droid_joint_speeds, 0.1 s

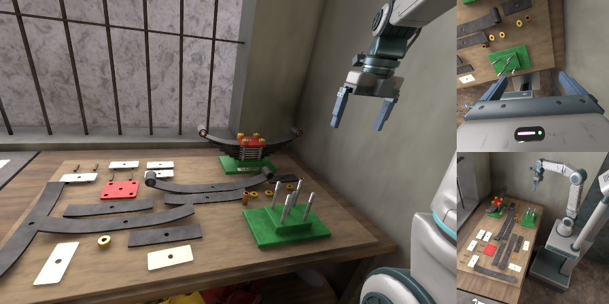R joints 9 6 -13 100 1 75 -22, 453 -151 321, 0 0 -100, 0 -100 0, 110. Torso joints 495. Base. Camera -24 252 462, 89 -16 -44, -12 -99 11

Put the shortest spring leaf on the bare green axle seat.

[0.00, 0.02, 0.00, -0.01, 0.00, 0.00, 0.01, 0.00, 0.000, 0.010, 0.000, 0.02]
